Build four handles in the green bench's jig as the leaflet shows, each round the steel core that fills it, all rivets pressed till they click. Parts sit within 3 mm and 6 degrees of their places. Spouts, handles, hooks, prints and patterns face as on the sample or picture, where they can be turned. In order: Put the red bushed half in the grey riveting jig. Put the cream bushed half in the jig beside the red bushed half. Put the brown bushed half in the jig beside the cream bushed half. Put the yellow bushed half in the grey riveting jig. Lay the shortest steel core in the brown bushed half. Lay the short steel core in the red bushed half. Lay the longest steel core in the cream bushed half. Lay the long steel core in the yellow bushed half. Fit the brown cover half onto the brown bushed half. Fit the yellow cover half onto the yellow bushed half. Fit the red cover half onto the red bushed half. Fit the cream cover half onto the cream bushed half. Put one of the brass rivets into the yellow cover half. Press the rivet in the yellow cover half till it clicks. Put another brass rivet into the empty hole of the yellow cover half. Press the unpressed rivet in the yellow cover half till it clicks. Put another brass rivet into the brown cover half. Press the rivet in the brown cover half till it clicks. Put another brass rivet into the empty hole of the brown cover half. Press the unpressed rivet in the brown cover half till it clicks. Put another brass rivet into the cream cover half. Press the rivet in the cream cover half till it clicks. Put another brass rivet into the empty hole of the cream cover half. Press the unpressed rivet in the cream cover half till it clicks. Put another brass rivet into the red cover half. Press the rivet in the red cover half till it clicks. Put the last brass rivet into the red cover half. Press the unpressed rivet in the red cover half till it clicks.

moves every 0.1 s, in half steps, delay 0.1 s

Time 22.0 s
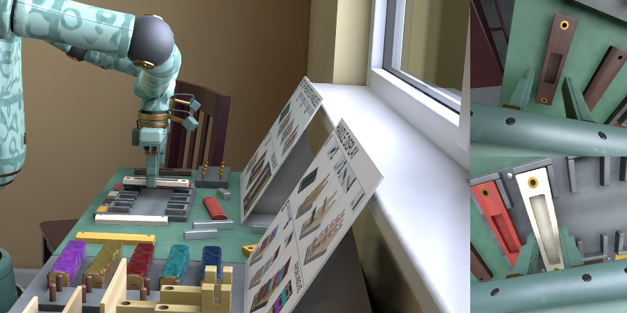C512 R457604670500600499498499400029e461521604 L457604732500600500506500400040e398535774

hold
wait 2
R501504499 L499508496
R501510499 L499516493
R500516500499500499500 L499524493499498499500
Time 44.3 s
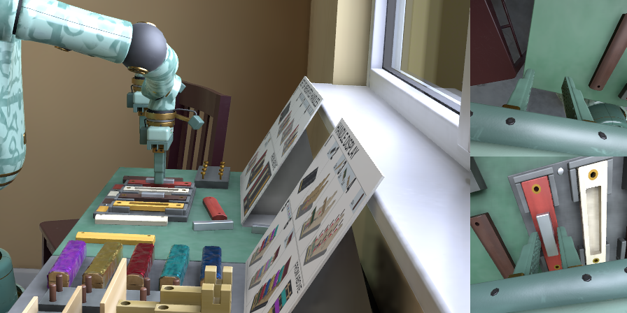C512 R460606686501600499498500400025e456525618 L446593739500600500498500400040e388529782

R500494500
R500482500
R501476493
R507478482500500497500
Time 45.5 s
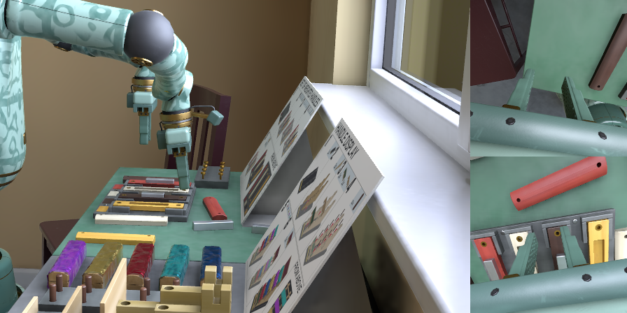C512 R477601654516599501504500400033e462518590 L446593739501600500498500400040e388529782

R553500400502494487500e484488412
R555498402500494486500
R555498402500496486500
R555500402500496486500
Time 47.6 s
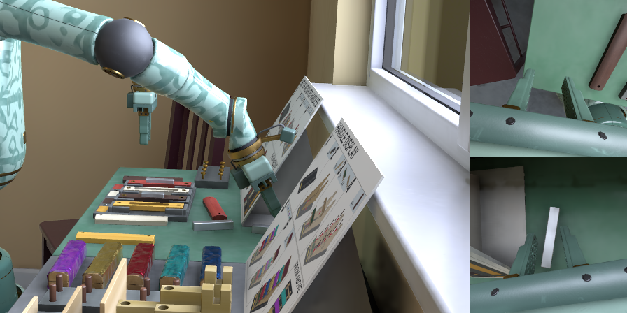C512 R523605616546588508517499402033e455521565 L446593739501600500498500400040e388529781

R496526501
R497516500
hold
hold
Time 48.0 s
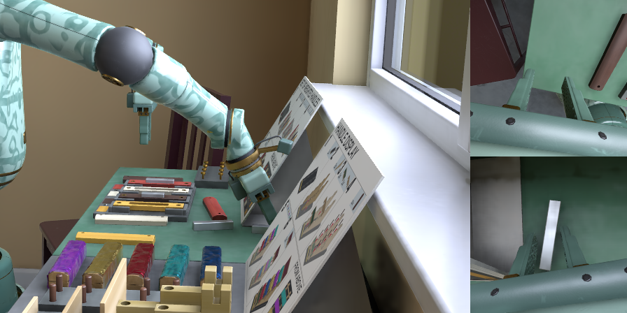C512 R522610616546588507517499402033e455524566 L446593739500600500498500400040e388529781

R500498500500500500467
hold
hold
hold
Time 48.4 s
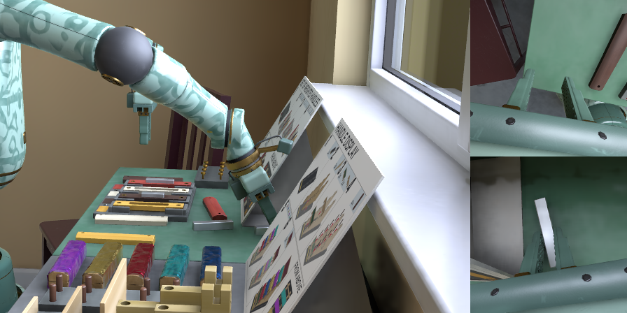C512 R523609616546588507517499402015e455524566 L446593739501600500498500400040e388529781

R499498499
R499488499
R497472500
R496446499
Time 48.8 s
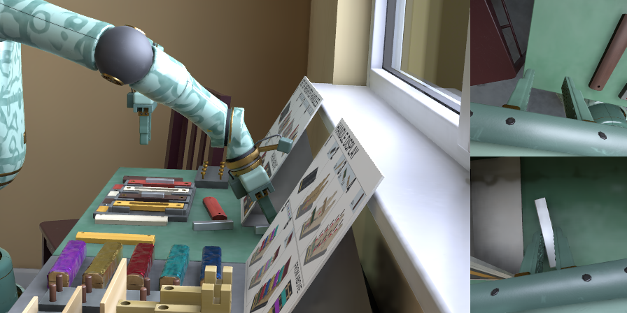C512 R522608616546588507517499402015e455524566 L446593739500600500498500400040e388529781

R487428496499502499500e499456473
R468426490
R446440482500504500500
R425462481500504500500
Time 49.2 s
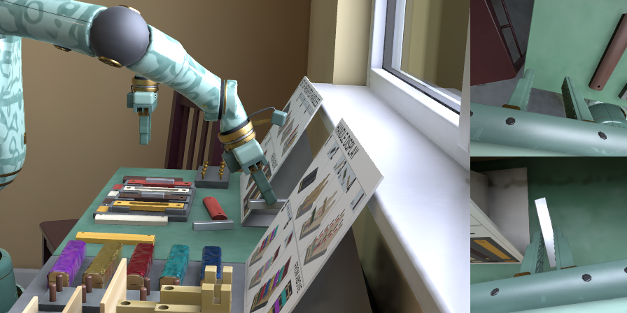C512 R518595615547588506516499401015e454516560 L446593739500600500498500400040e388529782

R407484488500506500500
R404496513500508500500
R408500540499508501500e504502507
R419500563499506501500e521504536
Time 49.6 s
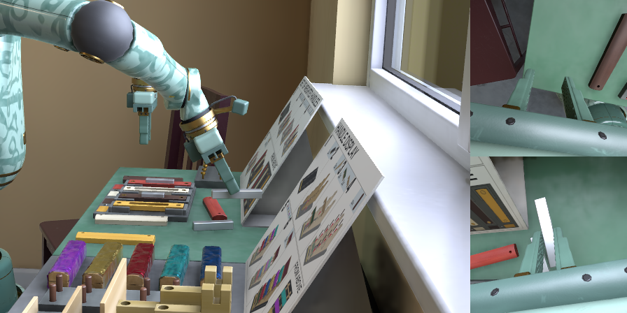C512 R499591615547588504511499401015e449514550 L446593739501600500498500400040e388529782

R428500578500506500500e532508555
R435500586501506501500e536512571
R438498588501506501500e535512581
R441496588500506500500e532512589
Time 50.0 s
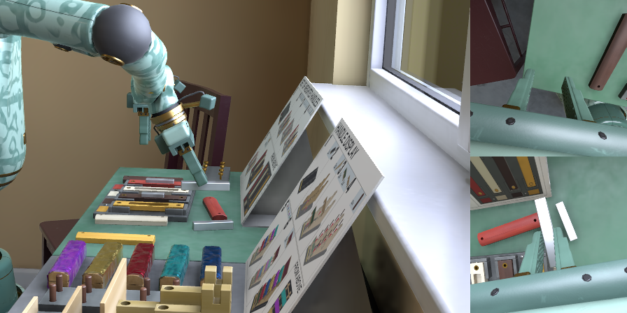C512 R485592631547588502507499400015e455515561 L446593739500600500498500400040e388529782

R440498590500504500500e527512596
R441500588501504499500e522512599
R443500587501506499500
R443502587501506501500
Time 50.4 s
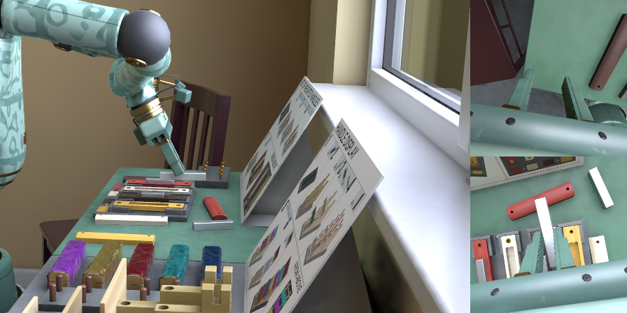C512 R472592650548588500503499400015e461518581 L446593739500600500498500400040e388529782

R444508586501506501500
R451524573
R463538556500502500500
R478536532
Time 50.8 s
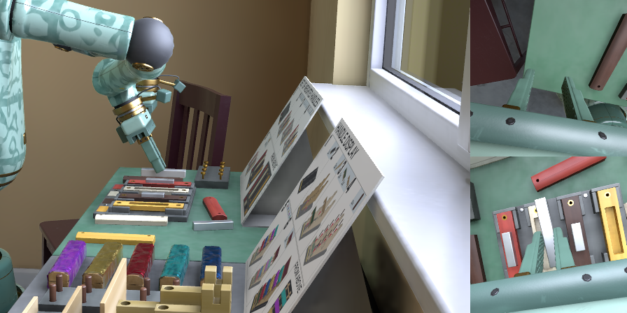C512 R462595667547588499499499400015e461522602 L446593739500600500498500400040e388529782

R491526511501500499500
R497514500
hold
hold
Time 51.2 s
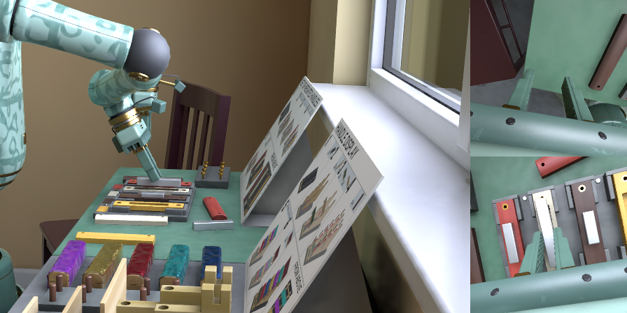C512 R460601670548588499499500400015e459527608 L446593739501600500498500400040e388529782

hold
R497498500499502496500
R496498501499502490500
R494498500500500489500
R494498500500500489500
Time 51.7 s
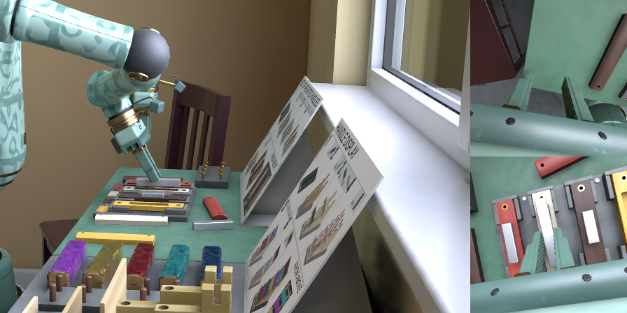C512 R460601670550586498498499400015e458527609 L446593739500600500498500400040e388529782

hold
hold
hold
R499502501
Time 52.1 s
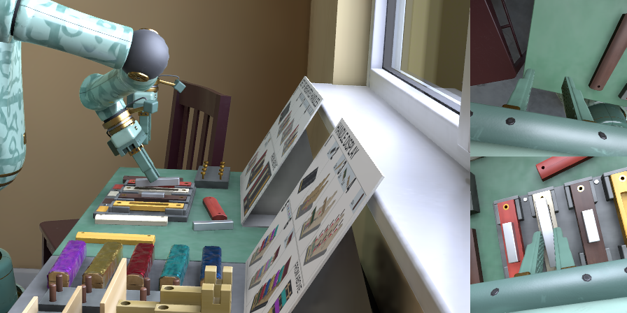C512 R459601670555584498498499400015e458527611 L446593739500600500498500400040e388529782

R499506501
R497512500
R497514500
R497512500
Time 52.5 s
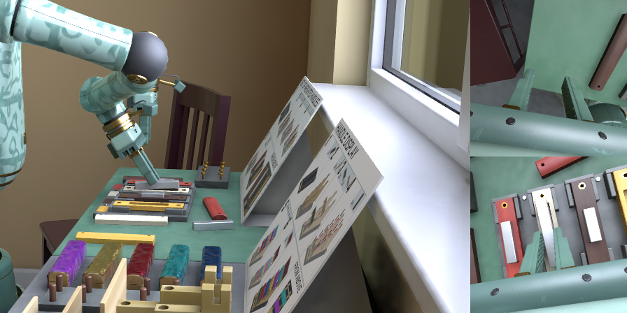C512 R459603670555584498498499400015e457528611 L446593739501600500498500400040e388529782

R500508500
R500506500
hold
hold
R500504500500500503500
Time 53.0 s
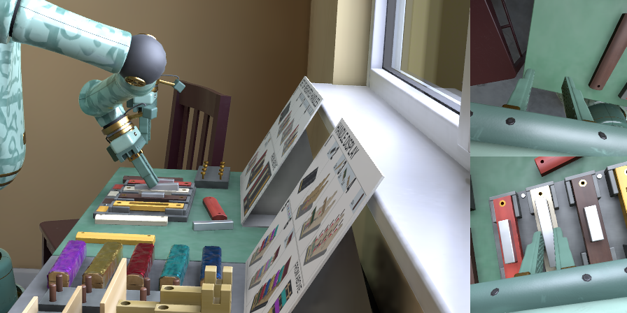C512 R459604670555584498498499400015e457530611 L446593739501600500498500400040e388529782

hold
R501504499500498506500
R501504499501500507500
R501502499500500506500
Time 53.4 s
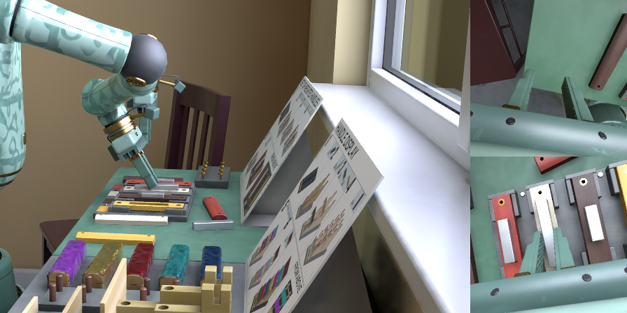C512 R459604670552586498498499400015e457530611 L446593739501600500498500400040e388529782

R500502500500500506500
hold
R500500500501500504500
hold
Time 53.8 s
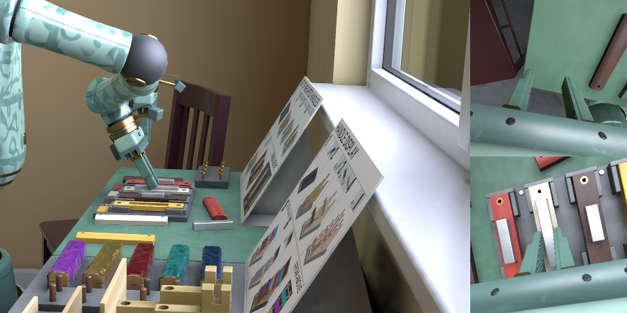C512 R459605670548588498498499400015e457530609 L446593739501600500498500400040e388529782

hold
hold
R500502500500500500510
hold
hold
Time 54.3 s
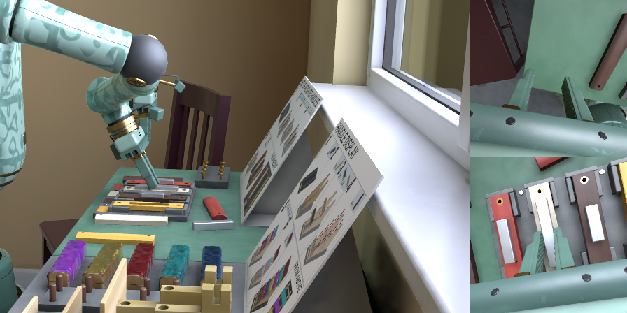C512 R459605670548588498498499400021e457530609 L446593739501600500498500400040e388529782

hold
R500492500 L500500494
R500482500 L503502483
R503476494500498503500 L507504465
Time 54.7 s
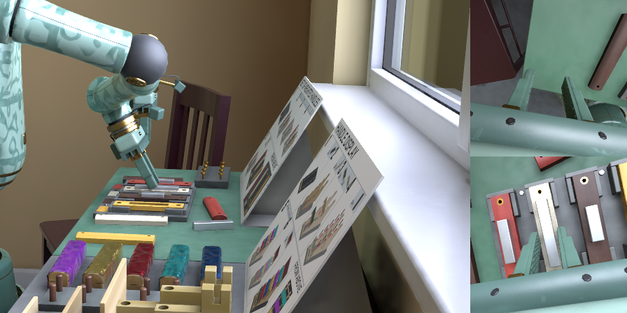C512 R459604670548588498498499400025e458529609 L447593738501600500498500400040e388529781

R510480485500496506500 L512508444
R523488463498494510500 L515512424
R539494442498492516500 L518516410
R550498426498490521500e508478402 L519524411499502499500
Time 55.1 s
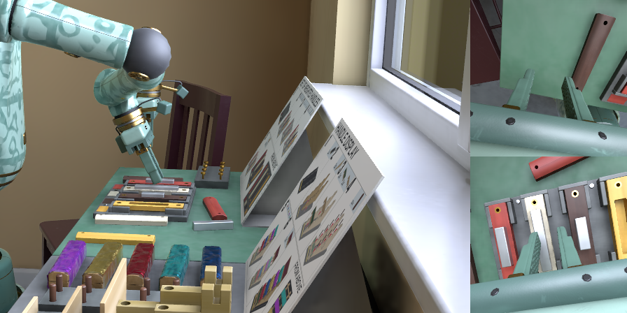C512 R462601665543591499501498400025e459526603 L449595725500600500498500400040e396533776

R556500414498488524500 L516532425
R559500412497486525500 L508534448
R560502410497486525500 L503530472
R560502410497486525500 L502520490
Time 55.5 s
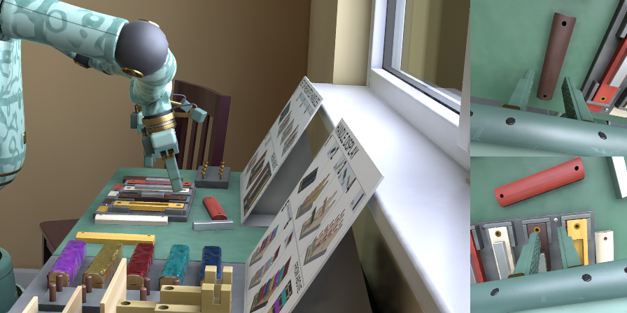C512 R474601647526597500511497401025e460522582 L452602711501600500497500400040e405538767

R559500409497484525500
R556502414498486524500
R552508421497486523500 L499500501
R540514438497490517500
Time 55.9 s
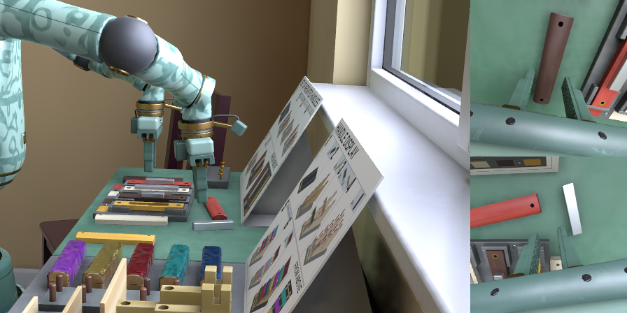C512 R487602628507600500521499402025e456520567 L452604710501600500497500400040e405540766

R523516463498494510500
R509514480499496504500
hold
R501500499
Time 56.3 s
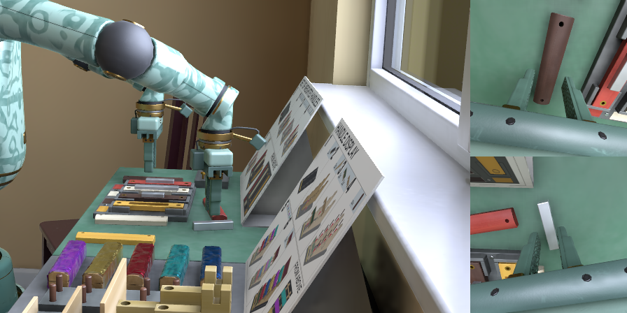C512 R491605621500600499525500403025e455522565 L452604710501600500497500400040e405540766

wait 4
R499498501
hold
hold
hold
R500512500
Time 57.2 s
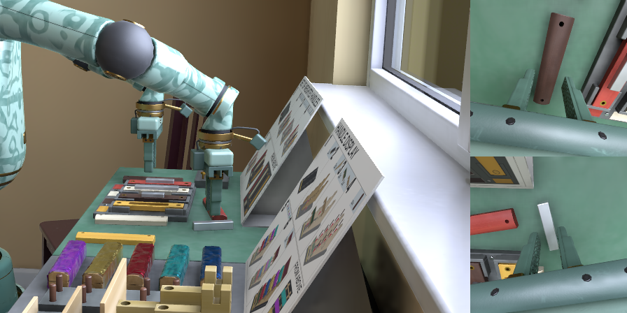C512 R491605621500600499525499403025e455522565 L452604710501600500497500400040e405540766

R500524500
R497530500
R497526500
R500514500
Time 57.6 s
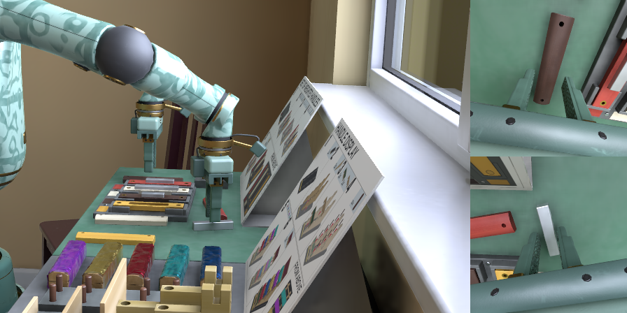C512 R491609621500600499525499403025e455524566 L452604710501600500497500400040e405540766

R500504500500502500500
hold
R499498499500500500475
hold
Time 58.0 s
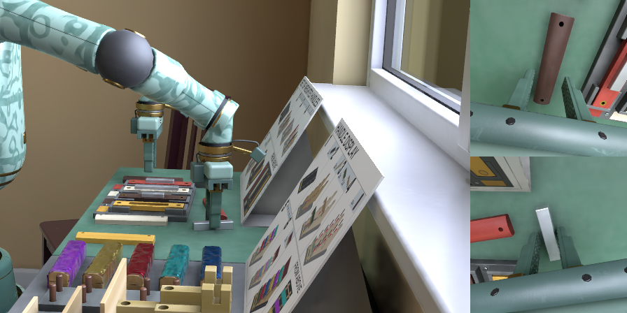C512 R491611621500600499525499403025e455525567 L452604710501600500497500400040e405540766

hold
hold
hold
R499488501
R496474501
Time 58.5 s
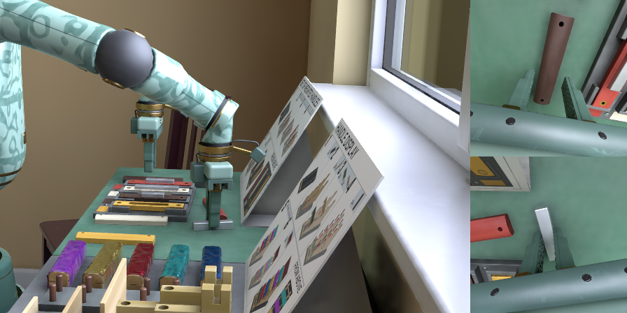C512 R491611621500600499525499403015e455525567 L452604710501600500497500400040e405540766

R483458508500504500500
R467450518500508500500
R442458532500514500500
R420474542499518501500e508478506
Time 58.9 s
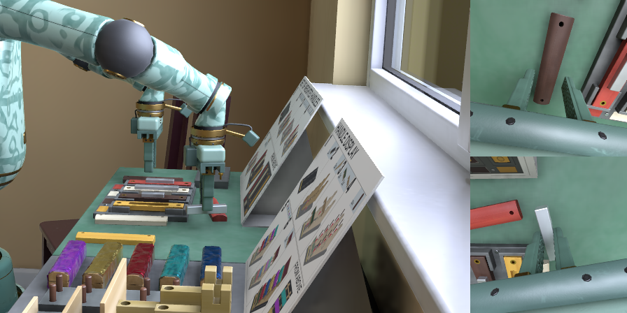C512 R487602624501600499521499402015e455521565 L452604710501600500497500400040e405540766

R409488547499520501500e510486516
R409496550500520500500e510494524
R415500547500520500500
R425504540500518500500
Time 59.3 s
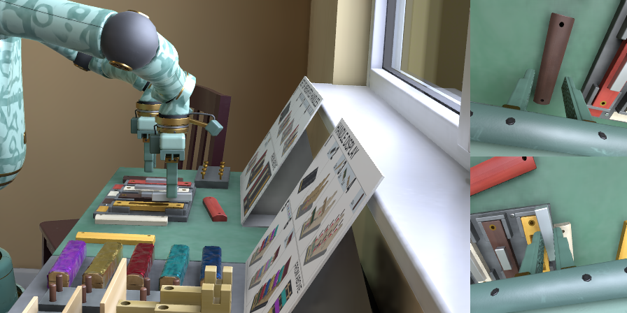C512 R468600634501600499506499400015e457518567 L452604710501600500497500400040e405540766

R449508528501512501500
R470508515501506501500
R486506506
L499498499
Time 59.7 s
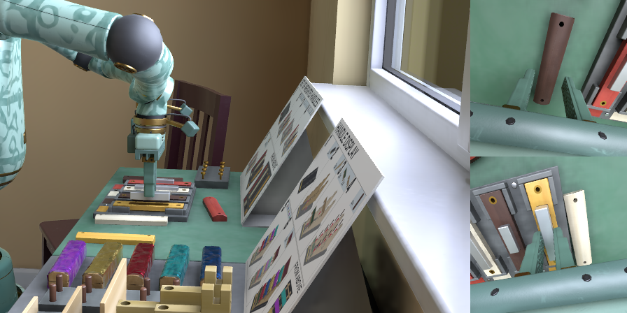C512 R458602639500600499498499400015e458519572 L452604710501600500497500400040e405540766

hold
R500498500
L500500500
R500502500500502500500 L500508500
R500508500 L500516500500498500500
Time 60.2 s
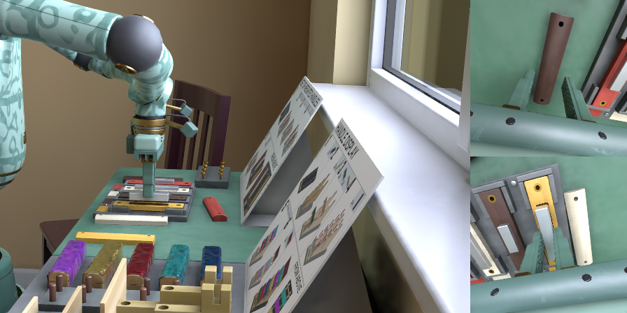C512 R458602639500600499498499400015e458520572 L452604710501600500497500400040e405540766

R500512500 L499524499
R499514499 L499530499
R499512499 L497526500
R500510500 L499520501500500500500
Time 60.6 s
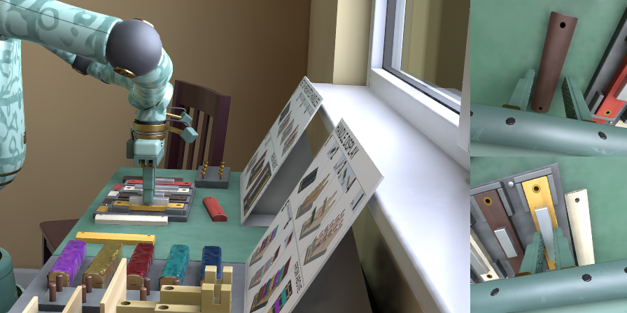C512 R458605639500600499497499400015e458521573 L452610710501600500498500400040e405543764

hold
L500502500
hold
L500500500500500500460
hold
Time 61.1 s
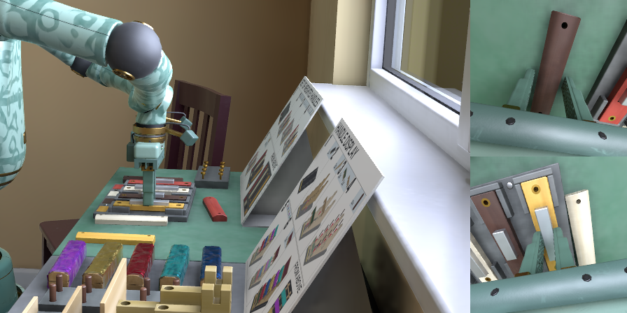C512 R458606639500600499497499400015e458522573 L452612710500600500498500400040e404544764

hold
hold
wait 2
R499500501500500500510
hold
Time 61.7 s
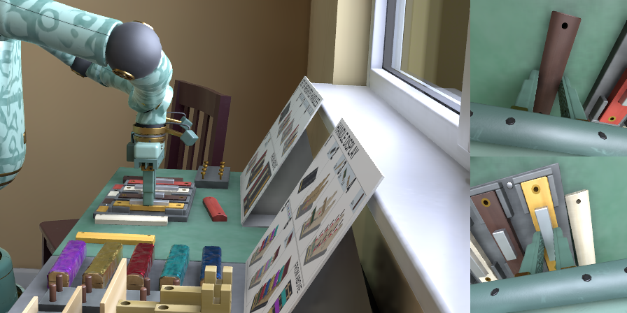C512 R458606639500600499498499400015e458522573 L452612710500600500498500400028e404544764

hold
R499498499
R499492499 L497492500
R499484499 L497482500
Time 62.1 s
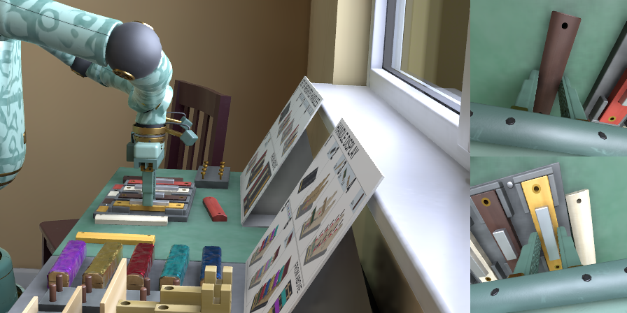C512 R458606639500600499498499400025e458522573 L452612710500600500498500400028e404544764

R497478494 L500468494
R496478484 L502452482
R489484466 L503448458
R481490440 L506456429
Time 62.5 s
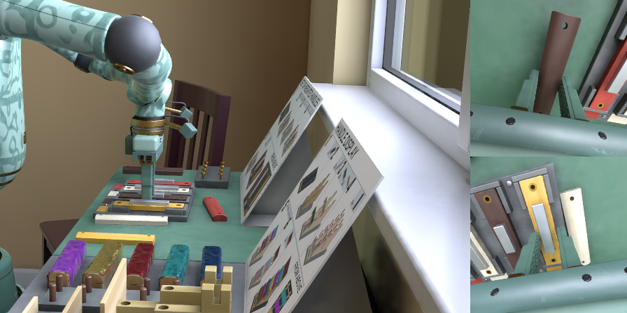C512 R458602637500600499498499400025e458520571 L453604708501600499498499400028e406541764

R477496419500500500515 L508472411
R473498406 L508486402
R468500402 L508494400
R469500399499502501500 L510496398e543512418
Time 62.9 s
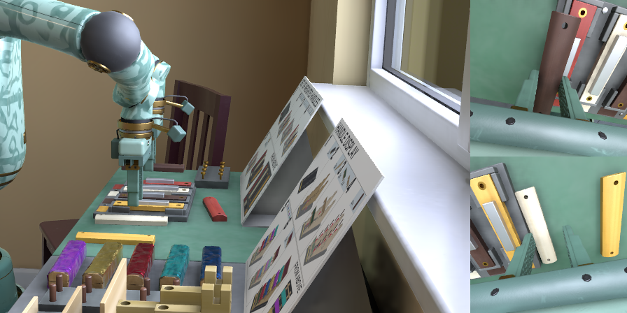C512 R452601619500600500498500400040e451518555 L454599689500600500498500400028e417540754

R470504404 L508500400
R471510413 L508500400
R479516436 L509500407
R488518462 L508502417
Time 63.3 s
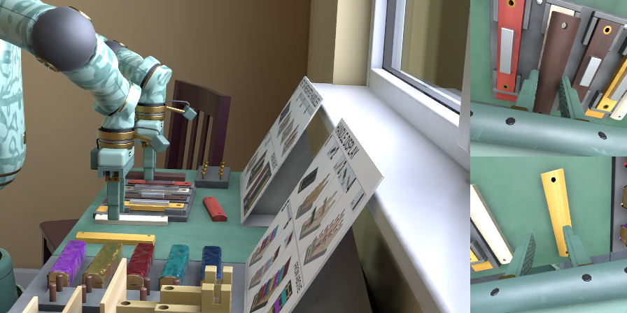C512 R446602600499600500497500400040e437516537 L456599667500600500498500400028e425541736

R495514483 L505506436
L502508459
L502508479
hold
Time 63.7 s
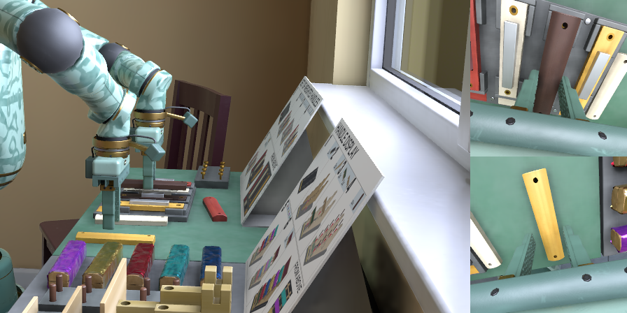C512 R445605597499600499497499400040e433517534 L457600655500600500498500400028e428542722

L499500499500502500500
hold
hold
R500508500501500499500 L500502503
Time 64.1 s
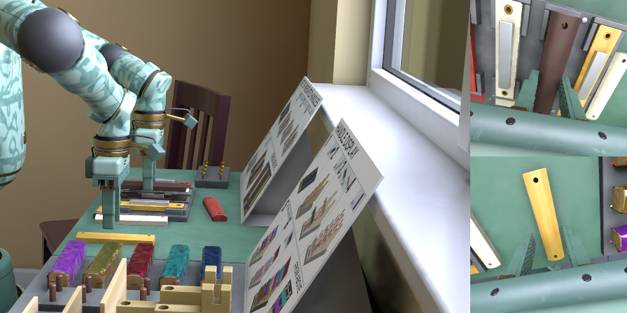C512 R445605597499600499497499400040e433517534 L457601655500600500497500400028e428542721

R500518500 L500508503
R499526499 L499514501
R500528500 L499514499
R499526501 L499512499
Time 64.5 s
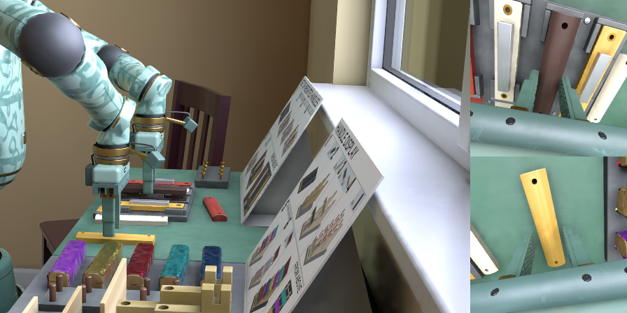C512 R445609597500600500497500400040e433519534 L457603655500600500497500400028e428543721

R499520501 L500510500
hold
R499502499
hold
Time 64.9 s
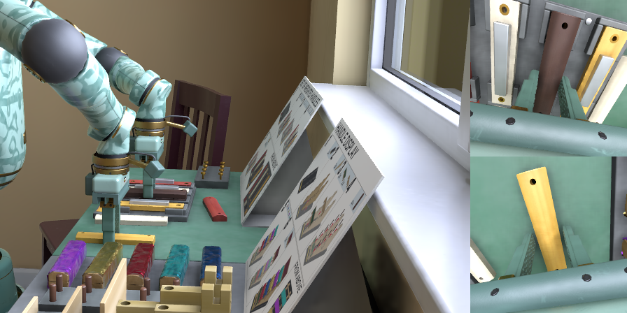C512 R445612597500600500497500400040e434521536 L457605655500600500497500400028e427544721

R500498500500500500460
hold
hold
hold
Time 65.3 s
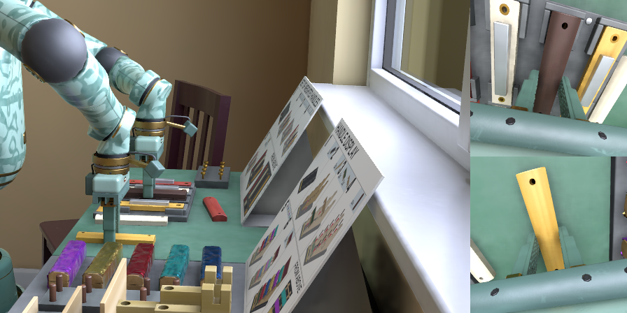C512 R445612597500600500497500400029e434521536 L457605655500600500497500400028e427544721

hold
hold
L499500501500500500510
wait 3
R497494500 L500492500
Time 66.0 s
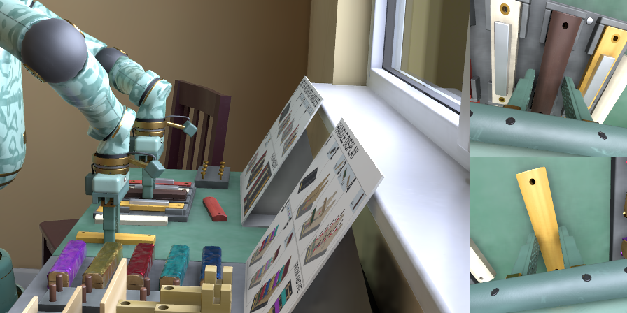C512 R445612597500600500497500400029e434521536 L457605655500600500497500400038e427544721

R497484500 L500480500
R500468506 L501462504
R504450516 L506442511
R511444537 L514436531
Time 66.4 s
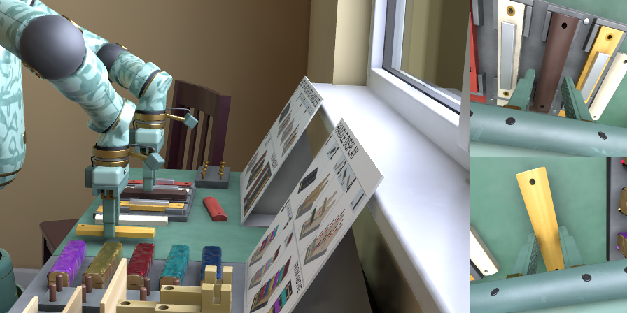C512 R445608598500600500497500400029e433519535 L457599656500600500497500400038e428542722

R516452565e552484544 L525446557e504472550
R520468586e571490570 L535464581500500500482e494484562
R523484595 L541484594
R523494598500498500500 L543494598
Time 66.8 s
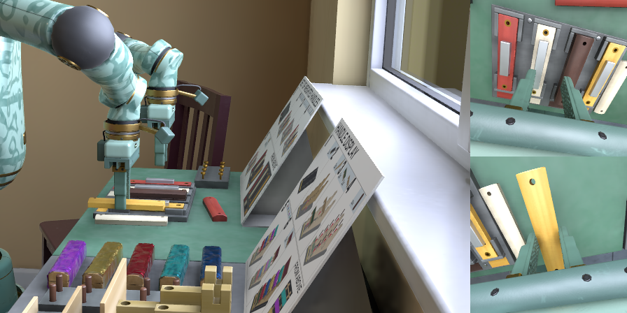C512 R449599612500600499497499400029e443516543 L463589669500600499497499400022e429536731

R523498598 L541498599
R523502592 L541500599
R520506584 L543500598
R515510564 L543500598
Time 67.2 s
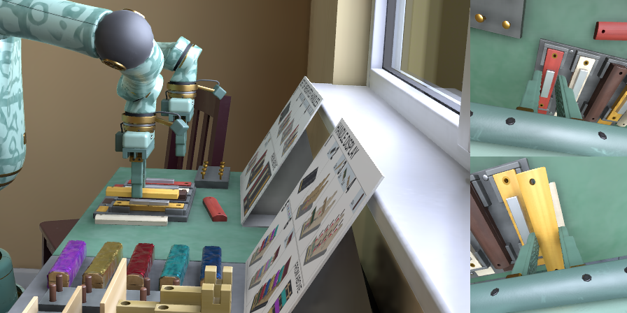C512 R454599632500600499498499400029e455518563 L473589690500600499497499400020e425534744

R508512537 L543498598
R504510516 L543500598
R501504504 L543500598
L541502594
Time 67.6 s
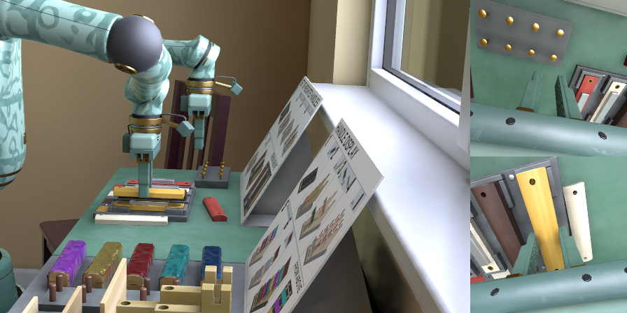C512 R456602639500600499498499400029e458520572 L482589711500600499497499400020e422533751

R499500499 L536508585
L528514565
L515518538
L507514516
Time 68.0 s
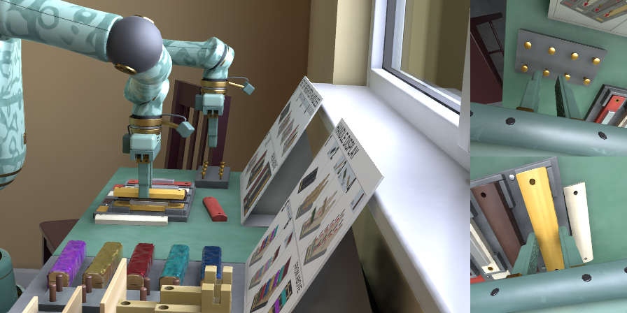C512 R456602639500600499498499400029e458520572 L489592728500600499497499400020e421532753

hold
L500500500
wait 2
R500504500
R500508500
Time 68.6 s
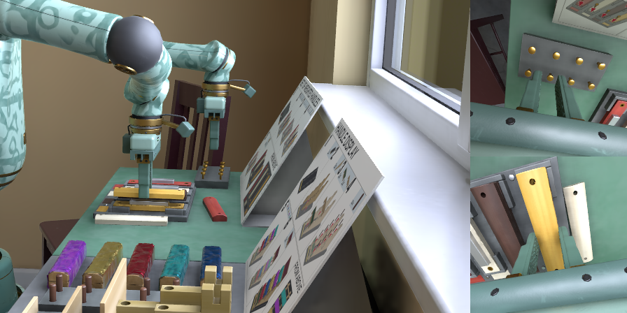C512 R456602639500600499498499400029e458520572 L490593729501600499497499400020e421533752

R497512500500498500500
R497514500
R500514500
R500512500
